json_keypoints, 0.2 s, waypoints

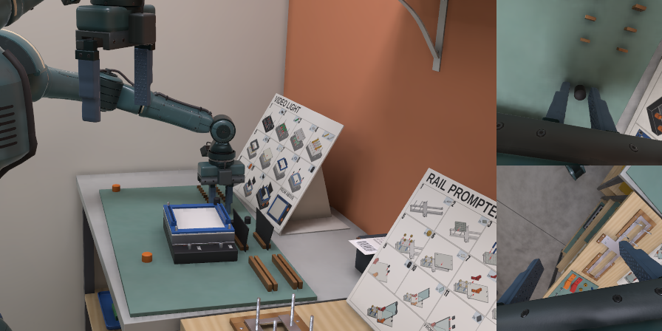R 333 -270 444, 0 0 -100, 43 90 0, 110. L 497 521 23, 1 0 -100, 98 22 1, 28. Base. Camera 431 -1147 620, 8 96 -28, 100 -7 4
{"right": {"points": [332.4, -269.1, 564.0, 305.1, -328.3, 444.1, 360.5, -210.7, 444.0]}, "left": {"points": [495.8, 521.5, 142.6, 520.6, 526.5, 22.8, 473.9, 516.0, 22.3]}, "base": [0.0, 0.0, 0.000]}

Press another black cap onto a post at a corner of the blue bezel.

{"right": {"points": [332.3, -269.2, 564.1, 305.0, -328.4, 444.2, 360.4, -210.8, 444.1]}, "left": {"points": [495.7, 520.8, 143.3, 520.8, 526.3, 23.7, 474.1, 515.8, 23.0]}, "base": [-0.1, 0.1, 0.000]}
